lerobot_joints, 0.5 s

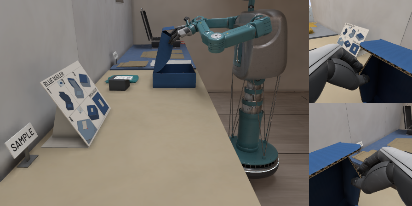R joints 94 28 -83 112 27 -110 151, 591 -138 299, 71 21 -67, 37 -92 10, 0, tips 19 41 123, 22 58 125, 5 51 122. L joints 80 24 -67 111 13 -115 136, 593 131 298, 71 -22 -68, -37 -92 -10, 0, tips 18 -42 124, 20 -58 126, 4 -51 123. Torso joints 296. Base. Camera 614 1848 503, 5 -94 -34, -100 -5 -2
{"right_j1.pos": 94.3, "right_j2.pos": 28.4, "right_j3.pos": -83.4, "right_j4.pos": 112.4, "right_j5.pos": 27.1, "right_j6.pos": -110.3, "right_j7.pos": 150.9, "right_grip.pos": 0, "right_thumb_x.pos": 19.4, "right_thumb_y.pos": 41.5, "right_thumb_z.pos": 123.1, "right_index_x.pos": 21.9, "right_index_y.pos": 58.3, "right_index_z.pos": 125.3, "right_middle_x.pos": 4.9, "right_middle_y.pos": 51.4, "right_middle_z.pos": 122.5, "left_j1.pos": 79.8, "left_j2.pos": 23.8, "left_j3.pos": -66.6, "left_j4.pos": 111.4, "left_j5.pos": 12.9, "left_j6.pos": -115.3, "left_j7.pos": 136.1, "left_grip.pos": 0, "left_thumb_x.pos": 18.2, "left_thumb_y.pos": -41.7, "left_thumb_z.pos": 123.6, "left_index_x.pos": 20.3, "left_index_y.pos": -57.7, "left_index_z.pos": 125.7, "left_middle_x.pos": 4.1, "left_middle_y.pos": -51.2, "left_middle_z.pos": 122.5, "t1.pos": 295.5, "forward.pos": 0.0, "left.pos": 0.0, "turn_left.pos": 0.0}

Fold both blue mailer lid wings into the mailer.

{"right_j1.pos": 91.4, "right_j2.pos": 32.4, "right_j3.pos": -91.1, "right_j4.pos": 123.6, "right_j5.pos": 14.7, "right_j6.pos": -109.5, "right_j7.pos": 157.4, "right_grip.pos": 0, "right_thumb_x.pos": 14.3, "right_thumb_y.pos": 56.5, "right_thumb_z.pos": 116.1, "right_index_x.pos": 20.4, "right_index_y.pos": 41.7, "right_index_z.pos": 118.8, "right_middle_x.pos": 4.0, "right_middle_y.pos": 51.4, "right_middle_z.pos": 122.3, "left_j1.pos": 75.6, "left_j2.pos": 29.6, "left_j3.pos": -74.0, "left_j4.pos": 123.0, "left_j5.pos": 2.7, "left_j6.pos": -112.1, "left_j7.pos": 141.5, "left_grip.pos": 0, "left_thumb_x.pos": 11.3, "left_thumb_y.pos": -58.0, "left_thumb_z.pos": 116.0, "left_index_x.pos": 19.4, "left_index_y.pos": -38.7, "left_index_z.pos": 117.7, "left_middle_x.pos": 4.1, "left_middle_y.pos": -48.6, "left_middle_z.pos": 121.7, "t1.pos": 295.0, "forward.pos": 0.1, "left.pos": 0.1, "turn_left.pos": 0.0}
